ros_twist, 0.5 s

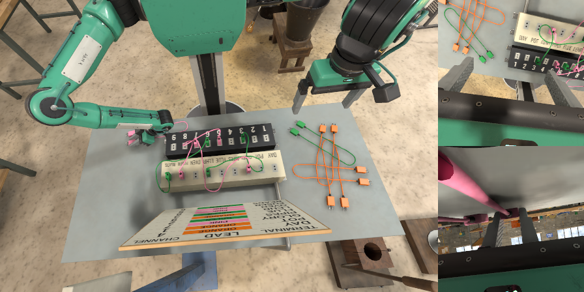R 350 -377 15, 13 -86 -50, 99 14 0, 24. L 544 278 416, 0 0 -100, 0 -100 0, 110. Camera 818 36 818, -44 -2 -90, 9 99 -7

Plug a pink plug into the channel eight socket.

right_twist: {linear: {x: 0.001, y: 0.007, z: 0.076}, angular: {x: 0.12, y: 0.02, z: -0.01}}
right_gripper: {position: 0.000}
left_twist: {linear: {x: 0.000, y: 0.000, z: 0.000}, angular: {x: 0.00, y: 0.00, z: 0.00}}
left_gripper: {position: 0.110}
